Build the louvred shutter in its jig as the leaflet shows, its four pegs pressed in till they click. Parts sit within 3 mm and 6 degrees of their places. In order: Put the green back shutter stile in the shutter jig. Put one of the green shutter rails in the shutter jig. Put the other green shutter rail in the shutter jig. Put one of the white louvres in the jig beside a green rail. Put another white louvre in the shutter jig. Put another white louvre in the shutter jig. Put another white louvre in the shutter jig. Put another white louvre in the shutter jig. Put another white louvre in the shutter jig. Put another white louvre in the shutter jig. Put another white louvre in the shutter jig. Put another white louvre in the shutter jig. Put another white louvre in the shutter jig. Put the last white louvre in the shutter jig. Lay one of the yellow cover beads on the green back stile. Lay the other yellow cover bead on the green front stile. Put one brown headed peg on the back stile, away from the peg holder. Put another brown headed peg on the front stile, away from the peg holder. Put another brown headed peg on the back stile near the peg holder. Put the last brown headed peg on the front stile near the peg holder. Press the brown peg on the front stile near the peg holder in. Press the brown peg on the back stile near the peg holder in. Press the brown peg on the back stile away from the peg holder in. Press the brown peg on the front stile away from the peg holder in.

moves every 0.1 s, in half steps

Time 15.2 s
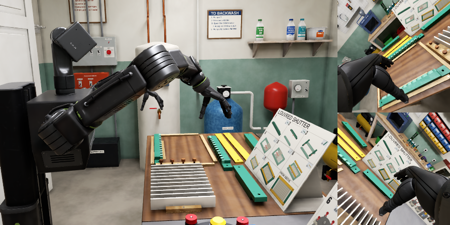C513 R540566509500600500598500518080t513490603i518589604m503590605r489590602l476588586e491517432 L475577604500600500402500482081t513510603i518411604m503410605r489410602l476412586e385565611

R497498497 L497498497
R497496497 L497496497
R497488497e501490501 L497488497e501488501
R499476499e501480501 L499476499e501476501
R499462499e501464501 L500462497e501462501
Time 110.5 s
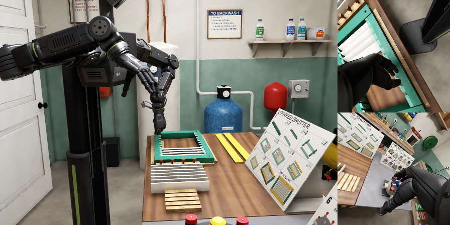C513 R479536451500600500595500468080t513490603i518589604m503590605r489590602l476588586e385513462 L478616638485576563477436573015t513474605i520447605m506447605r492466555l482468550e498528688

L523498389480504497500
L525498370477506497500
L526498363475506497500e554540418
L527498360472506497500
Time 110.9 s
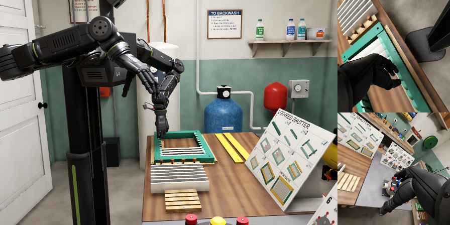C513 R479536451500600500595500468080t513490603i518589604m503590605r489590602l476588586e385513462 L482617621487582556478443579015t513474605i520447605m506447605r492466555l482468550e505534677

L527498360472506497500
L527498360473506495500
L528498359473508495500
L528498359473508495500e529528409
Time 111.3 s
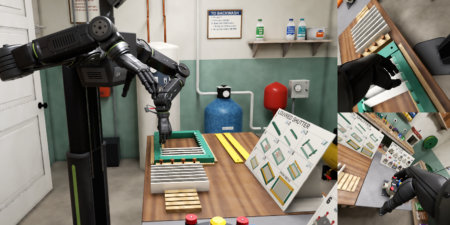C513 R479536451500600500595500468080t513490603i518589604m503590605r489590602l476588586e385513462 L487617595491590542480457588015t513474605i520447605m506447605r492466555l482468550e512540663

L528500362472506497500e524524410
L528500362472506497500
L528500362472506497500
L528498362473506495500
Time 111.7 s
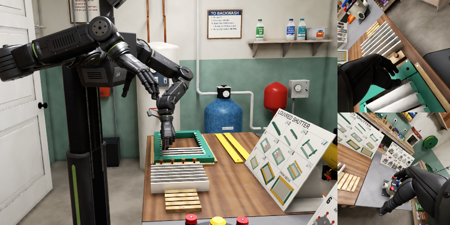C513 R479536450500600500595500468080t513490603i518589604m503590605r489590602l476588586e385513462 L492617571494596529483471594015t513474605i520447605m506447605r492466555l482468550e516544648

L528498362473506495500
L528500362473506495500
L531500362473506495500e497512408
L531500362473506495500
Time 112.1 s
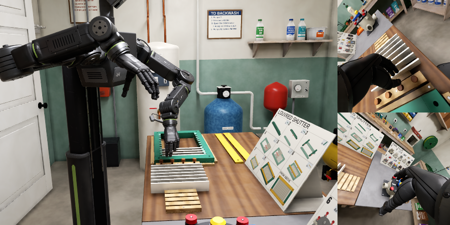C513 R479536450500600500595500468080t513490603i518589604m503590605r489590602l476588586e385513462 L496617551496598517486482597015t513474605i520447605m506447605r492466555l482468550e516548633

L531500362472506494500
L529500363470508495500
L529500363470508495500
L529500366473506495500
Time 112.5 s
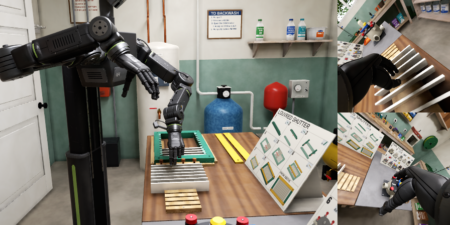C513 R479536450500600500595500468080t513490603i518589604m503590605r489590602l476588586e385513462 L501617524499600501490499600015t513474605i520447605m506447605r492466555l482468550e513549617

L528500373475506494500
L525498393479504495500
L518498418482504495500e466504433
L512498452e475506460
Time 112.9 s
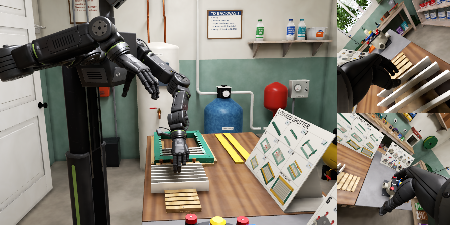C513 R479536450500600500595500468080t513490603i518589604m503590605r489590602l476588586e385513462 L505617505500599489493511599015t513474605i520447605m506447605r492466555l482468550e508549603

L507500479
hold
hold
hold
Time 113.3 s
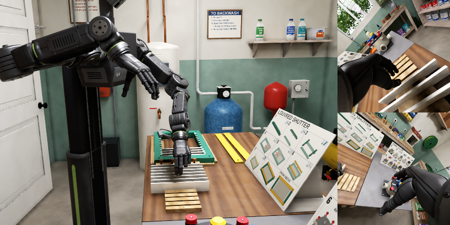C513 R479536451500600500595500468080t513490603i518589604m503590605r489590602l476588586e385513462 L506617502501599486494514599015t513474605i520447605m506447605r492466555l482468550e506550600

hold
hold
hold
L499498504
hold
hold
L499498504
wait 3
L500512503e487510496
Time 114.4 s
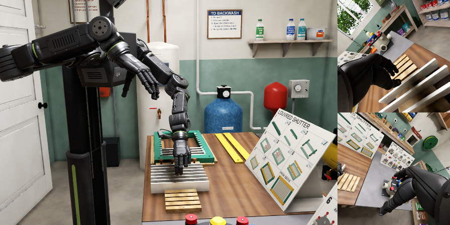C513 R479536450500600500595500468080t513490603i518589604m503590605r489590602l476588586e385513462 L506617502501599486494514599015t513474605i520447605m506447605r492466555l482468550e506550601

L501526501e476522492
L503540500499498501500e466530488
L503544500e462530487
L501542501e463526485
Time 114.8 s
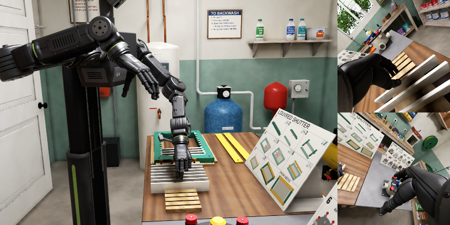C513 R479536450500600500595500468080t513490603i518589604m503590605r489590602l476588586e385513462 L507623502501599486493514599015t513474605i520447605m506447605r492466555l482468550e502554600

L500536503e469520485
L499524504
L499512504
hold
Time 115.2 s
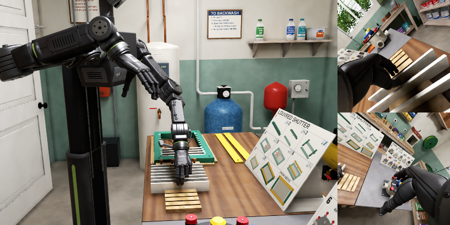C513 R479536450500600500595500468080t513490603i518589604m503590605r489590602l476588586e385513462 L507627502500599486493514599015t513474605i520447605m506447605r492466555l482468550e498556598

hold
hold
Lt500497500i500503500m500503500
Lt500495500i500505500m500505500
Li500506500
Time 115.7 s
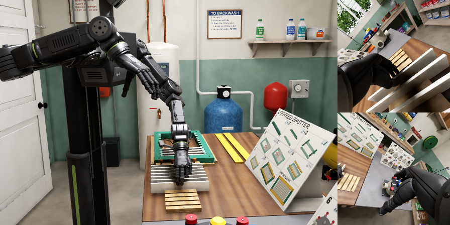C513 R479536450500600500595500468080t513490603i518589604m503590605r489590602l476588586e385513462 L507628502501599486493514599009t513471605i520450606m506450605r492466555l482468550e498556598

Lt500495500i500506500m500505500
Lt500495500i500506500m500505500
Lt500497500i500506500m500505500
Lt500492497i499505498m499503498
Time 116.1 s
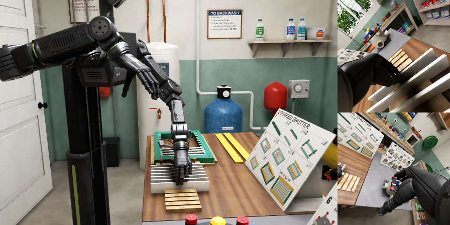C513 R479536450500600500595500468080t513490603i518589604m503590605r489590602l476588586e385513462 L507628502501599486493514599003t513470605i521455606m506454606r492466555l482468550e498556598

Lt503476488i496512494m499510494r500500498l501499499
Lt505462477i495518490m498516489l501499498
Lt507460473i495521488m498518488r500500498
L499494501t507462474r500500498l501500498
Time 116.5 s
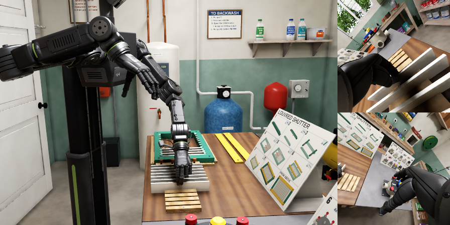C513 R479536450500600500595500468080t513490603i518589604m503590605r489590602l476588586e385513462 L507628502501599486493514599000t512467604i519455606m506454605r492466553l482467548e498556598

L499474501i496522488m498519488r500500498l500500498
L499450504t506463475r500500498
L500416511503500500500r500500498l500500498
L501398527507500499500
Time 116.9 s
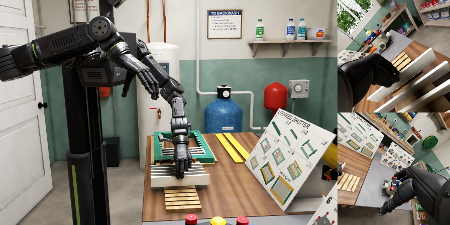C513 R479536450500600500595500468080t513490603i518589604m503590605r489590602l476588586e385513462 L507619502501599487493513599000t512467604i519455606m505454605r492466551l482467546e501555601

L502414562517500500500r500500498l500499498
L504446599528500501500
L506480627537500503500e551474576
L507496640541500505500r500499498l500499498e545472576
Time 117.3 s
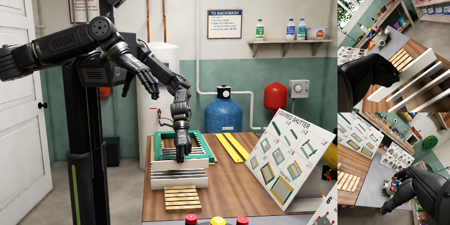C513 R479536451500600500595500468080t513490603i518589604m503590605r489590602l476588586e385513462 L508611517501600501493499600000t512467604i519455606m505454605r492466549l482466544e509552612

L509504644544500505500e540470573
L507504643544500505500e533472571
L507506643544500505500e528472570
L507506643544500505500r500499499
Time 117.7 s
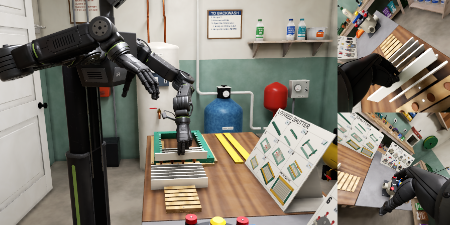C513 R479536450500600500595500468080t513490603i518589604m503590605r489590602l476588586e385513462 L509611541498597524493476597000t512467604i519455606m505454605r492465547l482465543e515548624

L509506644544500505500
L507506646544500505500
L506508644542500504500e514470561
L506508644542500504500e523452553
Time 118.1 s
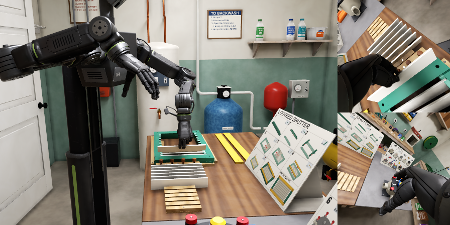C513 R479536451500600500595500468080t513490603i518589604m503590605r489590602l476588586e385513462 L511612564497589545493455589000t512467604i519455606m505454605r492464547l482465543e518544636

L507508643542500504500e530432540
L507512643542500504500e530426534
L505520640535500505500e519440543
L500532633525500503500
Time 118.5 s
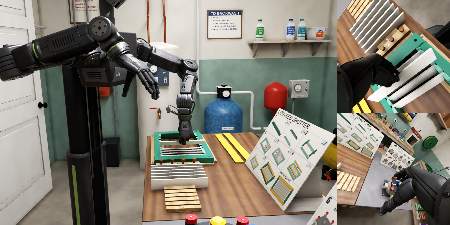C513 R479536450500600500595500468080t513490603i518589604m503590605r489590602l476588586e385513462 L512614587496578563494437577000t512467604i519455606m505454605r492464547l482465543e522533643

L498536610516500502500
L496534585
L496522551
hold
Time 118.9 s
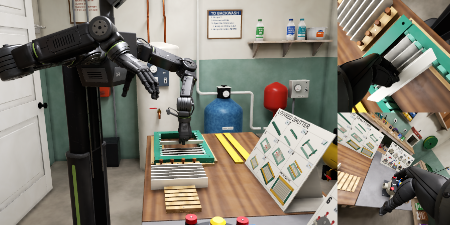C513 R479536451500600500595500468080t513490603i518589604m503590605r489590602l476588586e385513462 L512619600495575566495433574000t512467604i519455606m505454605r492464547l482465543e521532651

hold
hold
hold
hold
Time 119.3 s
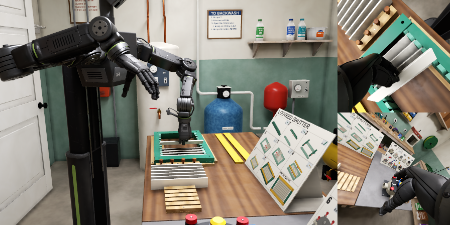C513 R479536450500600500595500468080t513490603i518589604m503590605r489590602l476588586e385513462 L512619600495574567495433574000t512467604i519455606m505454605r492464547l482465543e520532652

L496504513497496503500
L494510520494492506500
L494514523493492507500
L497514520
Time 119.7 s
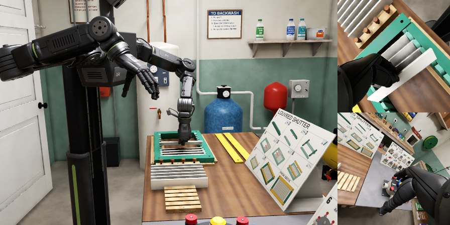C513 R479536450500600500595500468080t513490603i518589604m503590605r489590602l476588586e385513462 L511621602491576564494435576000t512467604i519455606m505454605r492464547l482465543e519533655

L500512517
L501510513500500503500
L505508511
L507506510500502500500
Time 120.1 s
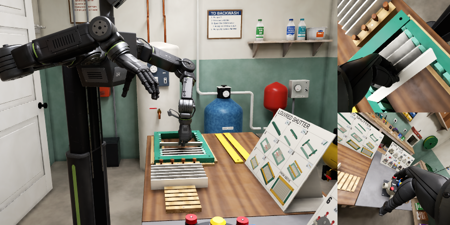C513 R479536450500600500595500468080t513490603i518589604m503590605r489590602l476588586e385513462 L512623604490576564495435576000t512467604i519455606m505454605r492464547l482465543e519533656

L506504509
L501504510499504496500
L497506508500502494500t506463476m499519487
L494508508500502494500
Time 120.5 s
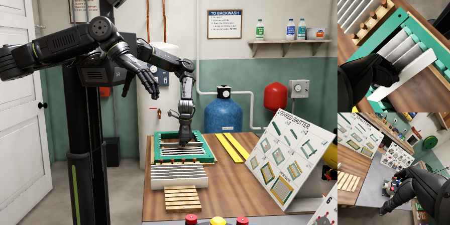C513 R479536451500600500595500468080t513490603i518589604m503590605r489590602l476588586e385513462 L512624605492576564495435576000t512467604i519455606m505454605r492464547l482465543e518533657

L493514515500502494500
L491518522500504497500
L493514521500504497500
hold
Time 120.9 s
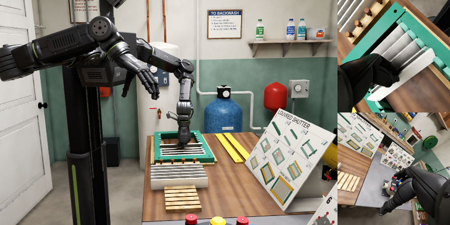C513 R479536450500600500595500468080t513490603i518589604m503590605r489590602l476588586e385513462 L511626608495576564495435576000t512467604i519455606m505454605r492464547l482465543e517534658

hold
hold
hold
Lt502479491i498512495m499510495
Lt499500500i500501500m500501500
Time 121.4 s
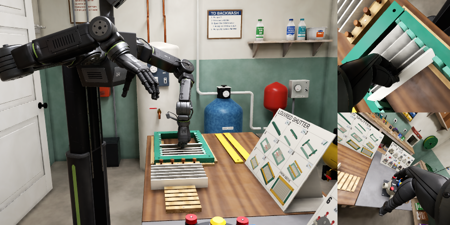C513 R479536450500600500595500468080t513490603i518589604m503590605r489590602l476588586e385513462 L511626608495576565495435576000t512468604i520455606m504454605r492464547l482465543e517534658

Lt500501500i500499500m500499500
Lt500501500i500498500m501498500
Lt500500499i500498499m500498499
Lt500501499i500497499m500497499
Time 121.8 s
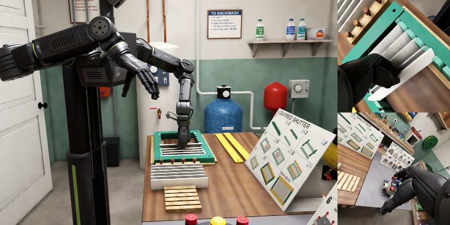C513 R479536451500600500595500468080t513490603i518589604m503590605r489590602l476588586e385513462 L511626608495576565495435576005t512470604i520452605m504452605r492464547l482465543e517534658

Lt501505500i500493500m500494500r500500502l500501503
Li500495500r500501503
Lm501497501r500502506l501502505
Lr500500504l500500503
